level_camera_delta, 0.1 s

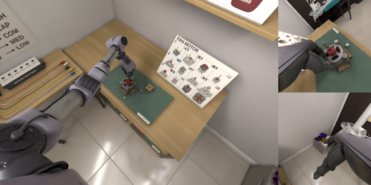R 430 587 -134, 12 94 32, 94 0 -35, 96, tips 15 -12 123, 26 105 124, 5 106 125, -16 106 122, -40 102 103. L -76 727 501, 0 100 0, -76 0 65, 2, tips 15 -34 125, 21 -58 126, 5 -43 71, -11 -40 63, -27 -38 57. Base. Head 43 63. Camera 833, 0 89 45, 100 0 0

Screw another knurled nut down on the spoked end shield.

L500494500500500500498t500498500i500502500m500500501r500500500l500500501
